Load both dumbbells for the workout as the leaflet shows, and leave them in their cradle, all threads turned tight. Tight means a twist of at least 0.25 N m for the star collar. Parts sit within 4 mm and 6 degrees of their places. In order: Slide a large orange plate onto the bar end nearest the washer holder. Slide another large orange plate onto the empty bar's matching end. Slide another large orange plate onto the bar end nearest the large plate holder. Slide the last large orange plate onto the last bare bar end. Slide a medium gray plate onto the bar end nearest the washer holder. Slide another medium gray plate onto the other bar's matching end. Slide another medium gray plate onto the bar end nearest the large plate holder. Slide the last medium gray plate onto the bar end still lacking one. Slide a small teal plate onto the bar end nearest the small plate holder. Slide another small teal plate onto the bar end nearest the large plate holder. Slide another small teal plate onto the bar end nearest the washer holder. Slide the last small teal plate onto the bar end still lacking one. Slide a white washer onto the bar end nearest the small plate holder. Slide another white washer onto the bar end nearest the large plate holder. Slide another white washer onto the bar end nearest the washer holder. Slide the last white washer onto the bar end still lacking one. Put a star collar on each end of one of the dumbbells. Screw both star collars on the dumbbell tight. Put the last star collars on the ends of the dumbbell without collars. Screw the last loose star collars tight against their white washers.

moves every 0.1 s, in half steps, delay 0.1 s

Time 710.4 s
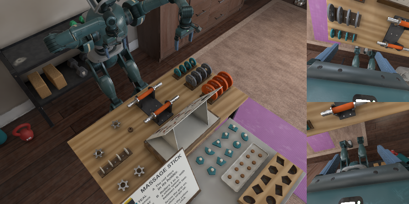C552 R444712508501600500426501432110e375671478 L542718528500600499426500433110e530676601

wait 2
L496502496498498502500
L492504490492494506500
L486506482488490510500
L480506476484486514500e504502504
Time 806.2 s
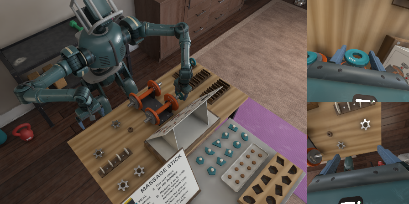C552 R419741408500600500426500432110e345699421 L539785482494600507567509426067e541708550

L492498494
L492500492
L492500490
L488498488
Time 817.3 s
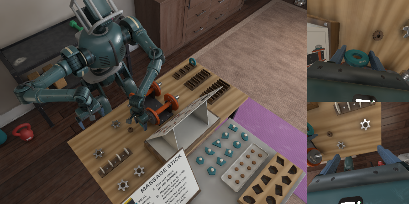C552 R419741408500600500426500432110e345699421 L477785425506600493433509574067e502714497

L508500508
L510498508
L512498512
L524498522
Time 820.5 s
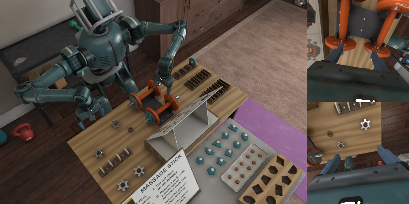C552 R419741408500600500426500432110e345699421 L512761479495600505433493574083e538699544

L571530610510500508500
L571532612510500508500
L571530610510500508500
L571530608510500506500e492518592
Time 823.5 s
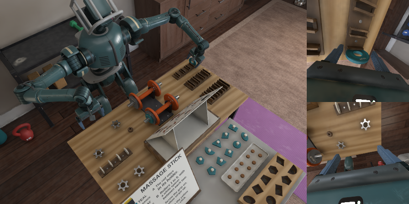C552 R419741408500600500426500432110e345699421 L567793569477594525437466569083e531716606

hold
L500500500500500500460
L500500500500500500460
L500500500500500500460
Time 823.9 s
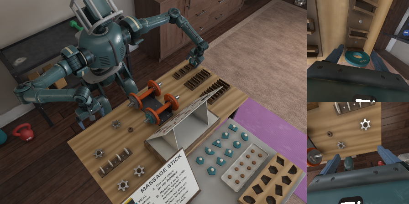C552 R419741408500600500426500432110e345699421 L567794569477594525437466570072e531716606

L500500498500500500460
L500500498500500500490
L500500500500500500490
L500500500500500500490
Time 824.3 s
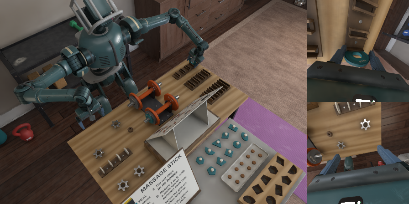C552 R419741408500600500426500432110e345699421 L567794569477594525437466569067e531716606

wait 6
L500500502
hold
hold
L500470500
L498438498
L490412488
L476402476
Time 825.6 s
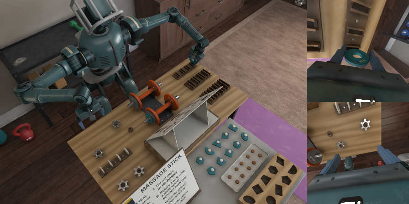C552 R419741408500600500426500432110e345699421 L566786569477594525437466569067e530715608

L452412452
L430430432
Re502500500 L416452418e514484478
L408470412502500504500
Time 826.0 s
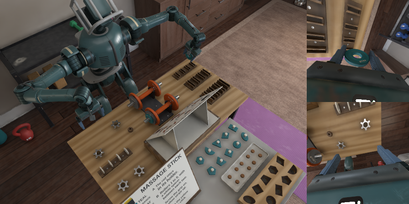C552 R419741408500600500426500432110e345699421 L552768555477594526437466570067e530713608

L404478409
L404482409
L404482407500500504500e532478430
L402484407e532474416
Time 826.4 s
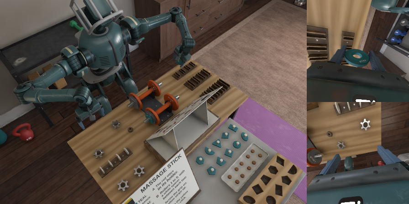C552 R419741408500600500426500432110e345699420 L532764536476593527438464569067e536709596

L404484407502500502500e530474406
L404484409e523476398
L404484407500498504500e515476388
L404482407500498504500e507478382
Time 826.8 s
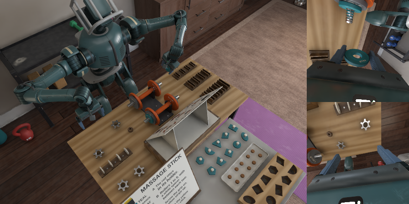C552 R419741408500600500426500432110e345699421 L514761519476593528438463569067e541705580

L402482407e499478380
L402484407500500504500e487482374
L402484407e475482372
L403482405502498502500e465488374
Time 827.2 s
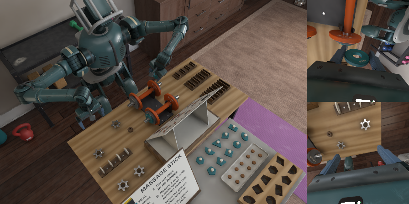C552 R419741408500600500426500432110e345699421 L491757497474592529439461569067e539699548

L404482407e455488380
L402484407500500504500e443492382
L401484405e433492388
L404486409500498502500e425496396
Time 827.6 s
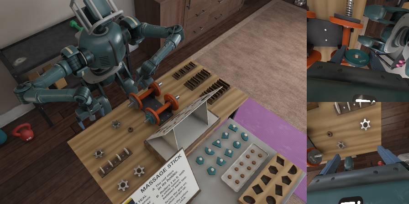C552 R419741408500600500426500432110e345699421 L471753477473591530439459568067e527697523

L408496412500498502500e422502406
L416514420e422514416
L432546434500500502500e434530434
L448576448e446544448
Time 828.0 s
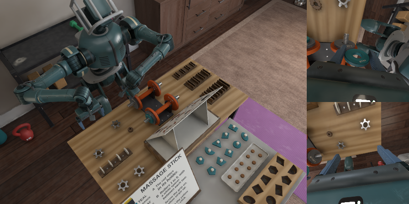C552 R419741408500600500426500432110e345699421 L455754462473591531439459567067e515698508

L468604466e464558464
L484618482e480568478
L494606494e490560488
L498580500e494540494
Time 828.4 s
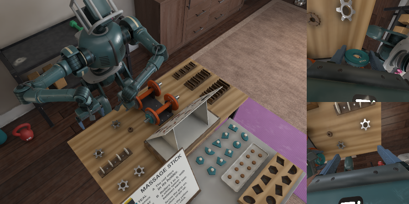C552 R419741408500600500426500432110e345699421 L449776456472591532439458567067e506710500

L500544500
hold
hold
hold
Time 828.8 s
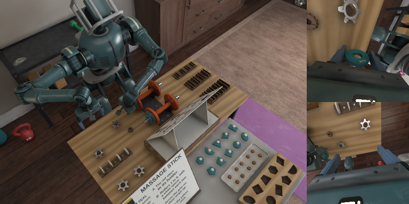C552 R419741408500600500426500432110e345700421 L449784456472591531439458567067e506715499

L504500502
L508500506
L510500508
L510500508
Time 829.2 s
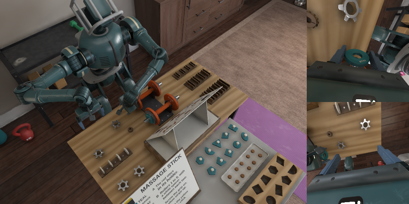C552 R419741408500600500426500432110e345700421 L450784457472591531439458568067e506715500

L508498508
L512498512
L524498522
L536498534502500502500
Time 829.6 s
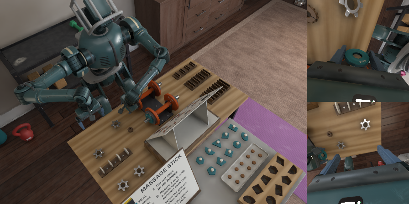C552 R419741408500600500426500432110e345700421 L453784460472591531439459568067e511715503

L538498536
L530498528e528490524
L516496516
L506498506500500498513
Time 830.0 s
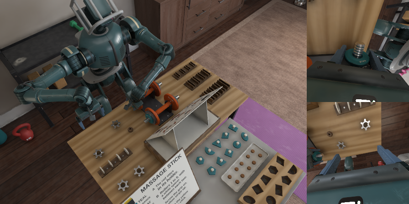C552 R419741408500600500426500432110e345699421 L459784466471591531439458567067e517714508

hold
hold
hold
hold
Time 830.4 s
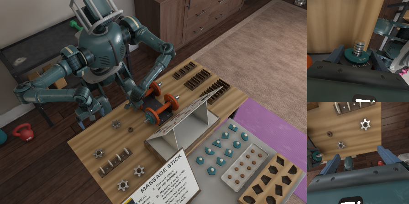C552 R419741408500600500426500432110e345699421 L460784466472591531439458567080e517713508

hold
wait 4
R504516484500516500460 L504476488
R506530468500534500460 L510448476
R508532466500552500460 L522424472498500498500
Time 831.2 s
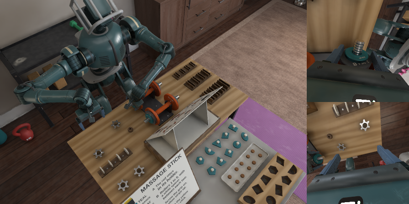C552 R419743406500600500421500438105e346699420 L460781465472591531439458567080e517713508

R506528470498566500460 L534410478496500496500e504446510
R506524476498572500500e508498498 L554416500494500494500e522444530
R504520478498574500500 L568436526492500492500e540452552
R506516480498574500500 L584454552490500492500e558460578
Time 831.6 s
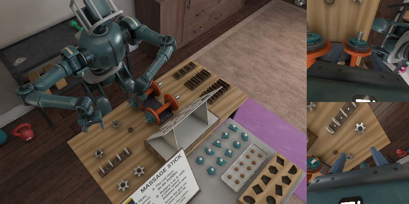C552 R421749399500600500402500483069e348700419 L469763462475593527438463569080e519703511

R504518482500574500500 L592464570488500490500e565466598
R504518482500574500500 L598470577488500488500e559472606
R504518482498574502500 L596474577490500488500e551478612
R504518480498574502500 L596476577490500488500e543486616
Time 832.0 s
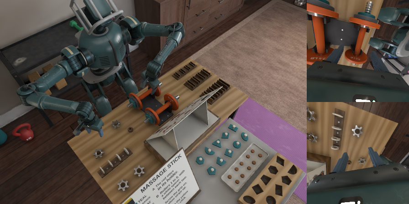C552 R422754395500600500410500544060e350700418 L492755479483597517435476572080e534694537

R504516480498574500500 L598476579488500488500e533492620
R504516482498572500500 L598474579488502488500e523496624
R504518482500574500500 L598474579490502488500
R504518482500574500500 L598474577490500488500
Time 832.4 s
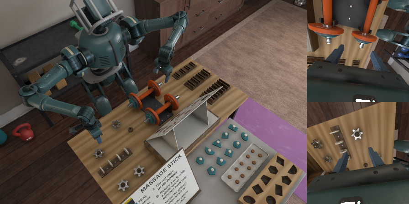C552 R423757391500600500441500581060e352700418 L510750494491599509434487574080e539693557

R504518482498574500500 L598474577490500488500
R504518482498574500500 L598472579490500490500
R504518480498574500500 L594474577492500492500e483522596
R504516480498576502500 L578478564e482514572
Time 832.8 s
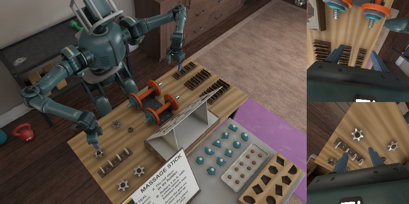C552 R424761387500600500492500600060e354701417 L531744511498600501433498574080e539698582

R504516480498574502500 L558484548
R504518480500574500500e514496496 L532492526502500498500
R504520480500576500500 L512498508
R504518480498576500500
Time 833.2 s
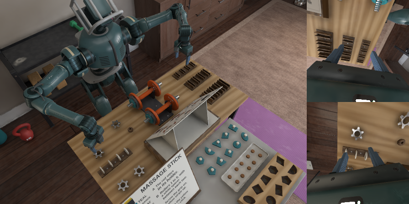C552 R425765382500600500552499585060e357700415 L541741520500600500433500574080e536700593

R504518482498574500500
R506516482498574500500
R504518482498574502500
R504518482498574502500e518498496
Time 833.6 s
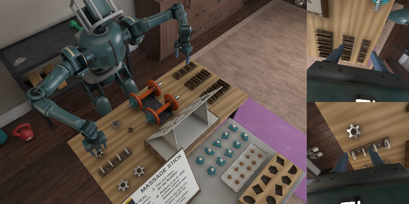C552 R426768379500600500586500550060e359701415 L541741520500600500433500574080e536700593

R504518480498574500500e518496496
R504516480500574500500
R504516482500574500500
R504518482498574502500
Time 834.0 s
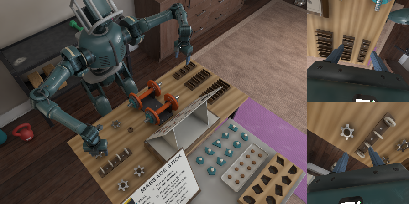C552 R427772374500600500600500490060e364702413 L541741519500600500433500574080e536700593

R504520480498574502500
R506522476498572500500
R506526472498570500500
R506530468500558500500
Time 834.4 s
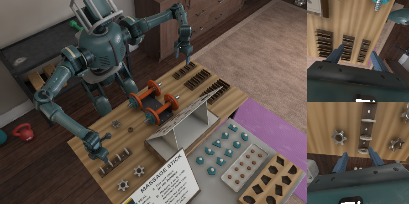C552 R428777369500600500580500440060e369704412 L541741519500600500433500574080e536700593

R506532466500542500500
R506520478498522500500
R502506492
hold
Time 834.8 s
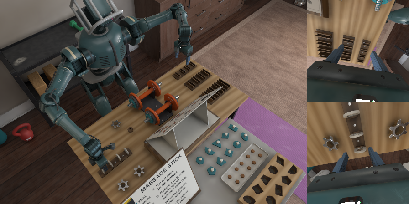C552 R429782364500600500567500426060e374706411 L541741519500600500433500574080e536700593

hold
hold
B500504500
B500509500
B500516500
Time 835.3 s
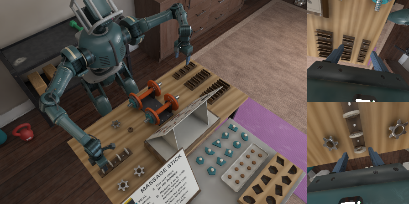C552 R429782364500600500567500426060e374706412 L541741520500600500433500574080e536700593

B500522500
B500527500
B500530501
B500533501
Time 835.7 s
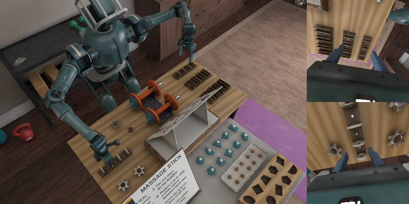C552 R435782370500600500567500426060e380706418 L548741526500600500433500574080e543700599

B500535500
B500535500
B501534500
B501532501
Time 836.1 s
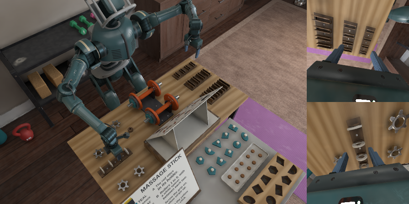C552 R447781380500600500567500426060e391706427 L559741536500600500433500574080e554700609

L500500500 B500528501
B500524500
B500518500
B500512500
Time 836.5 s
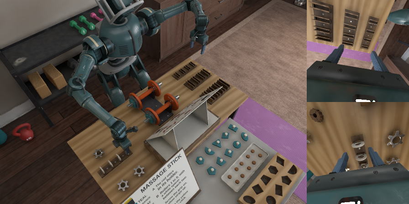C552 R456781389500600500567500426060e401706436 L568741544500600500433500574080e563700618

B500506500
hold
hold
R498520498 L496500498
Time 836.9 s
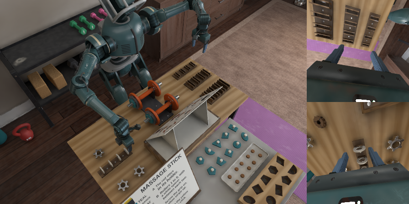C552 R459781391500600500567500426060e403706438 L571741546500600500433500574080e565700620

R496536500 L496500496
R498530500
hold
hold
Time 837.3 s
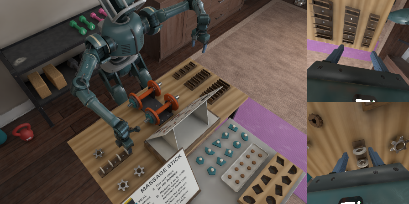C552 R458787390500600500567500426060e404708437 L570741546500600500433500574080e565700619

hold
R502522500 L498500500
R506542500
R506546500 L500500500
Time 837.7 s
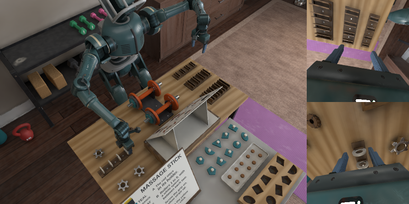C552 R459791391500600500567500426060e405711437 L570741546500600500433500574080e565700620

R506538500
R502522500
hold
R500500500
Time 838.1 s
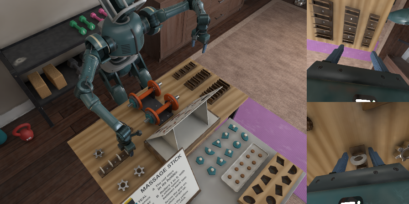C552 R460796390500600500567500426060e407713437 L570741546500600500433500574080e565700620

R500500500502500500460
R500500500502500500460
R500500500500500500460
R502500500500500500460
R500500500500500500460
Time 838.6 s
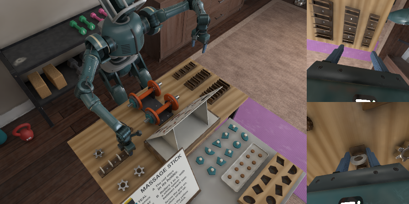C552 R460796391500600500567500426044e408713437 L570741546500600500433500574080e565700620

R500500500500500500490
R500500500500500500490
R500500500500500500490
hold
hold
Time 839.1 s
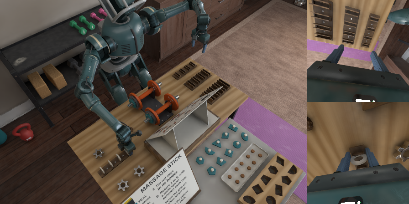C552 R460796391500600500567500426044e408713437 L570741546500600500433500574080e565700620

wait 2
R498474502
R496444506
R490416524
R486404546502500504500
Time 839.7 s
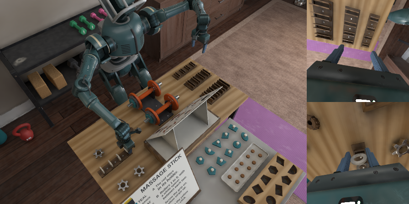C552 R459786393500600500567500426044e402708438 L570741546500600500433500574080e565700620

R496406572506500506500
R512418592510500508500e474454512
R535442608512500510500e506460506
R549464616514500512500
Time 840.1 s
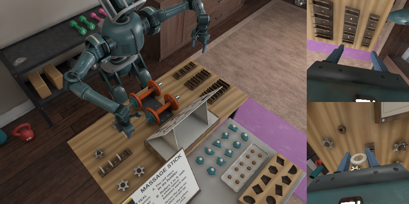C552 R461769411495600505567507426044e397698440 L570741546500600500433500574080e565700620

R559478622514500512500
R563484624514500512500
R565486624516500512500
R567488624516500514500e580484504
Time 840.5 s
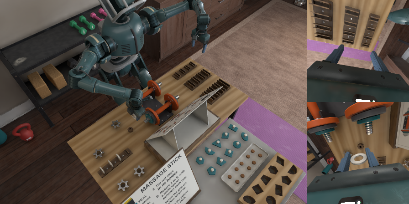C552 R472765435487598514566519427044e404695440 L570741546500600500433500574080e565700620

R565488620514500512500e586482510
R565488622514500512500
R567486624514500512500
R567486624514500512500
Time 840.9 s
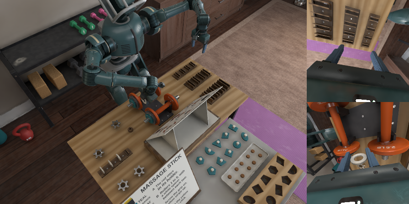C552 R485762461478595524564533430044e422692441 L570741546500600500433500574080e565700620

R565486620514500510500
R565488620514500510500
R565490620514502512500
R563494618514502512500
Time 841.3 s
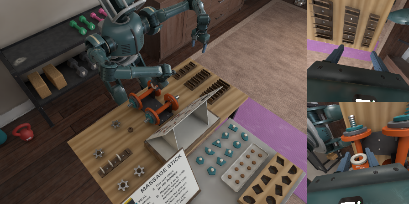C552 R501759490468588534559547434044e448693451 L570741546500600500433500574080e565700620

R557514608514500510500
R548538592512500506500
R536574568508500506500
R524600544506500504500
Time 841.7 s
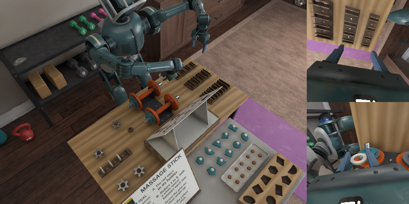C552 R510765509463583541556555438044e461699459 L570741546500600500433500574080e565700620

R510600522
R502580506
R500544500500502500500
hold
